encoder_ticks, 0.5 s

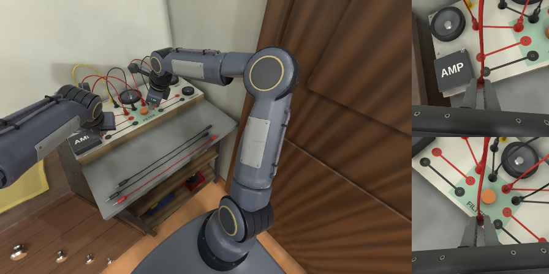R joints 14 22 25 85 -21 52 -37, 573 -198 119, 41 24 -88, 73 -66 16, 11. L joints -43 34 -12 84 -37 52 27, 558 7 117, 52 6 -85, -31 -92 -25, 11. Torso joints 298. Base. Camera 32 -48 547, 50 -39 -77, -62 -79 0
2204,2301,2329,3018,1805,2637,1628,11,1553,2440,1909,3002,1624,2643,2357,11,298,0,0,2048

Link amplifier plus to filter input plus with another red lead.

2204,2355,2341,3095,1891,2311,1759,0,1452,2516,1713,3053,1478,2376,2809,0,298,0,0,2048
